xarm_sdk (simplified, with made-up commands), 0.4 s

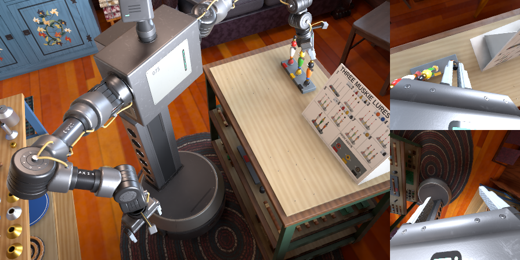R 366 -430 241, 0 0 -100, 0 -100 0, 110. L 404 632 227, 36 19 -91, 46 -89 0, 12. Base. Camera 857 -604 1355, -44 41 -80, 76 64 -9
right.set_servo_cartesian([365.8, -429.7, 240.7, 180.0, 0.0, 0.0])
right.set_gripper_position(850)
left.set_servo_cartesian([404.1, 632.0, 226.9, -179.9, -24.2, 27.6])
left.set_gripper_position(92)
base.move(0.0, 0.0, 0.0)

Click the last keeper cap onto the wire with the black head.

right.set_servo_cartesian([365.5, -429.9, 240.7, 180.0, 0.0, 0.0])
left.set_servo_cartesian([403.8, 632.3, 219.0, -179.8, -23.6, 28.1])
left.set_gripper_position(0)
